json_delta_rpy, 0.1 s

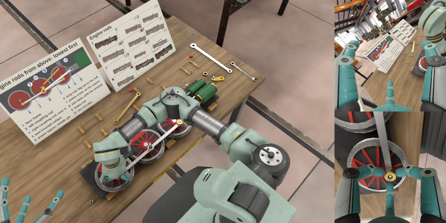R 427 71 62, 0 0 -100, -78 63 0, 28, tips 0 -23 132, 18 11 132, -19 10 133. L 459 308 315, 68 -73 -7, -74 -68 -1, 142, tips 0 82 147, 71 -41 147, -71 -41 147. Base. Camera 38 170 1071, 39 -37 -84, -69 -73 0

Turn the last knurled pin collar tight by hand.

{"right": {"position": {"x": 0.2, "y": -0.2, "z": 0.3}, "rotation": {"roll": 0.0, "pitch": 0.0, "yaw": 11.9}, "grip": 0.21}}
